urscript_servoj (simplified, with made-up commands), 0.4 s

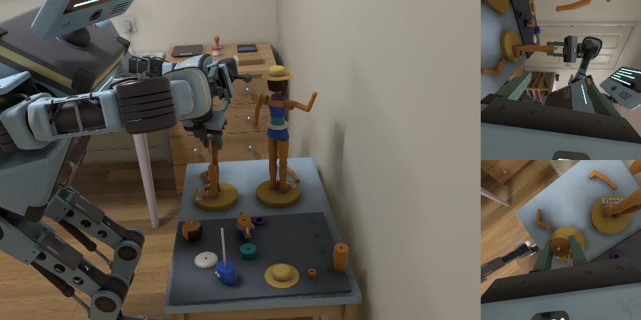R joints 135 21 -108 114 87 -50 23, 447 30 181, 14 40 -91, 95 -32 0, 31. L joints 53 61 -22 97 149 -81 -6, 442 271 243, -12 -99 -6, -22 -4 97, 110. Torso joints 353. Base. Camera 595 -1066 741, -6 87 -49, 100 4 -5
right: servoj([2.3626, 0.3739, -1.8860, 1.9929, 1.5260, -0.8720, 0.4023])
right: rq_move(183)
left: servoj([0.9315, 1.0691, -0.3845, 1.6895, 2.6068, -1.4063, -0.1037])
left: rq_move(0)
set_torso([0.353])
set_base([0.000, 0.000, 0.0000])

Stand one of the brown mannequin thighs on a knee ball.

right: servoj([2.3562, 0.3738, -1.8857, 1.9869, 1.5328, -0.8709, 0.3936])
right: rq_move(187)
left: servoj([0.9327, 1.0683, -0.3851, 1.6880, 2.6065, -1.4071, -0.1033])
